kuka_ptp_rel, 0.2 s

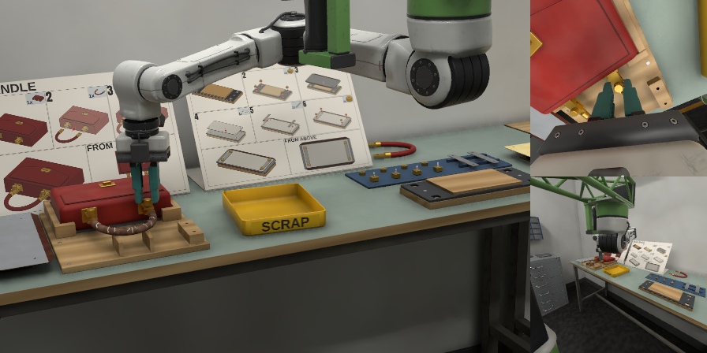R joints -5 96 -97 100 94 -82 -42, 715 411 64, 0 0 -100, -56 -83 0, 20. Torso joints 293. Base. Camera -758 1048 563, 82 -50 -28, -53 -85 -4

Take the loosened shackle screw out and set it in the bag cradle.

PTP_REL {A1 -0.17, A2 0.49, A3 -0.66, A4 -0.08, A5 0.36, A6 0.66, A7 24.57}
